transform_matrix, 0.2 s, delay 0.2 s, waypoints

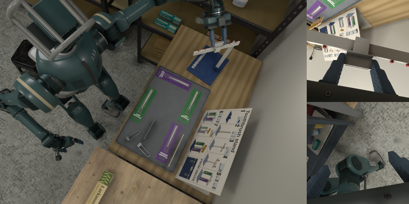R 165 -310 663, 26 19 -94, -45 -84 -30, 110. L 505 485 1202, 63 -42 -65, 57 82 2, 47. Base. Camera 596 -206 2002, -16 31 -94, 78 62 7
right matrix: 0.853 -0.451 0.264 0.165 -0.505 -0.841 0.193 -0.310 0.135 -0.298 -0.945 0.663; gripper: 0.110
left matrix: -0.528 0.572 0.627 0.505 0.385 0.820 -0.424 0.485 -0.757 0.017 -0.653 1.202; gripper: 0.047
base: 0.000 0.000 0.000

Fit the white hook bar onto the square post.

right matrix: 0.853 -0.447 0.270 0.165 -0.503 -0.843 0.192 -0.310 0.142 -0.299 -0.944 0.663
left matrix: -0.712 0.126 0.690 0.501 0.083 0.992 -0.096 0.571 -0.697 -0.011 -0.717 1.212; gripper: 0.037
